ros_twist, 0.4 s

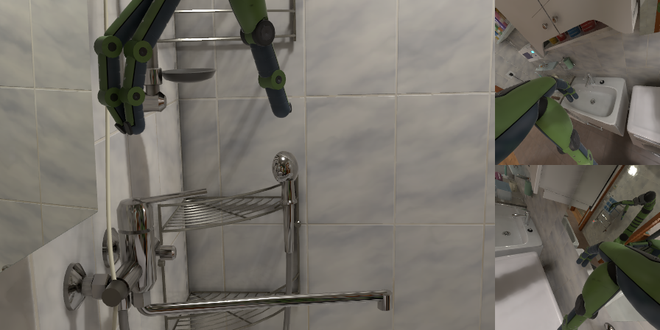R 337 -612 469, 3 -1 -100, 99 -11 3, 118, tips 15 -28 141, 23 110 144, 6 110 144. L 432 -88 483, 0 0 -100, -100 0 0, 118, tips 15 27 141, 23 -110 144, 6 -110 144. Camera 644 -185 531, -61 -76 -20, -77 63 -3

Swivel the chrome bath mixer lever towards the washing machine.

right_twist: {linear: {x: -0.145, y: -0.168, z: -0.074}, angular: {x: -0.05, y: -0.09, z: -0.35}}
right_gripper: {position: 0.118}
right_thumb: {thumb_x: 0.000, thumb_y: 0.000, thumb_z: 0.000}
right_index: {index_x: 0.000, index_y: 0.000, index_z: 0.000}
right_middle: {middle_x: 0.000, middle_y: 0.000, middle_z: 0.000}
left_twist: {linear: {x: 0.000, y: 0.000, z: 0.000}, angular: {x: 0.00, y: 0.00, z: 0.00}}
left_gripper: {position: 0.118}
left_thumb: {thumb_x: 0.000, thumb_y: 0.000, thumb_z: 0.000}
left_index: {index_x: 0.000, index_y: 0.000, index_z: 0.000}
left_middle: {middle_x: 0.000, middle_y: 0.000, middle_z: 0.000}
